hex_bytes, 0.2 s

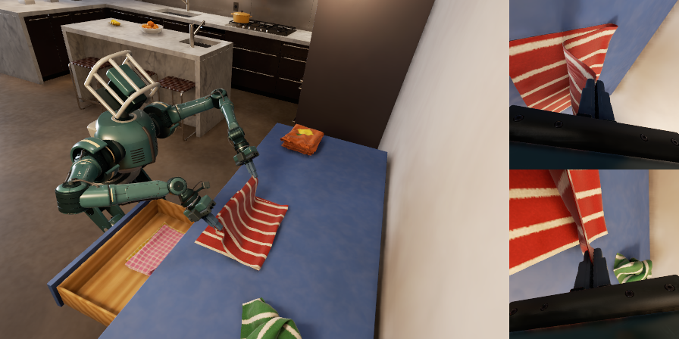R -53 797 762, 71 68 -19, 63 -73 -25, 2. L 76 798 1089, 45 62 -64, 63 -73 -25, 2. Base. Camera 1761, 6 57 82, 100 -10 0

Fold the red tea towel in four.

80474C81A841808807FF68037508148218227F4FFC800800800
